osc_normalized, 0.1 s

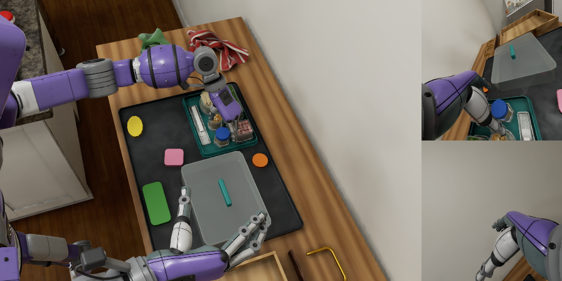R 461 -208 1378, 65 75 -13, 76 -64 7, 96, tips 15 -12 123, 21 106 124, 4 106 125, -13 107 122. L 631 188 950, -1 0 -100, -43 90 0, 62, tips 15 4 125, 19 -100 126, 5 -47 95, -10 -40 66. Base. Camera 361 -394 1897, 20 49 -85, 95 -32 4

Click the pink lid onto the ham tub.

[0.000, 0.000, 0.000, 0.000, 0.000, 0.000, -1.00, 0.000, 0.000, 0.000, 0.000, 0.000, 0.000, 0.000, 0.000, 0.000, 0.000, 0.000, 0.000, 0.000, 0.000, 0.000, 0.000, 0.000, 0.000, -0.51, 0.000, 0.000, 0.000, 0.000, 0.000, 0.000, -0.001, -0.019, -0.002, 0.000, 0.000, 0.000, 0.000, 0.000, 0.000]
